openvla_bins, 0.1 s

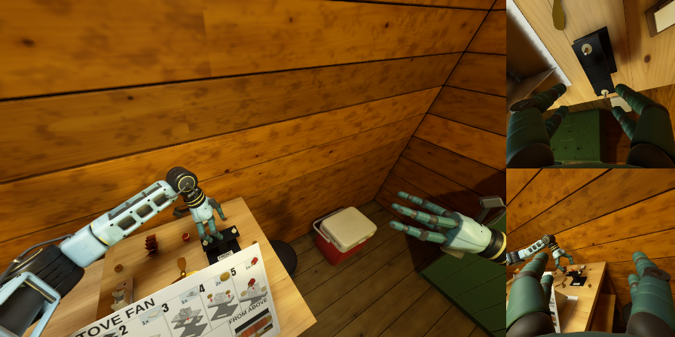R 353 97 429, -76 -35 55, 63 -14 77, 112, tips 19 -66 131, 19 66 131, -19 66 131, -19 -66 131. L -127 201 616, 31 77 56, -7 -57 82, 66, tips 19 41 131, 19 -41 131, -19 -41 131, -19 41 131. Base. Camera 713, 0 -78 -62

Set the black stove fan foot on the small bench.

128 128 128 128 128 128 255 128 128 128 128 128 128 128 128 128 128 128 128 129 130 131 127 108 129 152 128 128 128 128 128 128 128 128 128 128 128 128 128 128 128
